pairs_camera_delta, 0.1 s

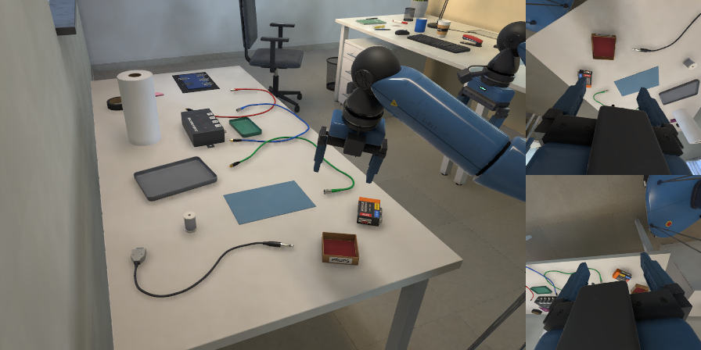R 517 -118 1005, -17 80 57, 38 59 -71, 94. L 161 -12 796, -8 69 72, -97 -21 10, 94. Base. Camera 643, 1 -85 -53

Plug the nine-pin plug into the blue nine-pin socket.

R: position x=+0 y=+0 z=+1 rotation rx=-0.1 ry=+0.0 rz=+0.0 | L: position x=+0 y=+0 z=+1 | base forward=-10 left=+35 turn_left=-4.4
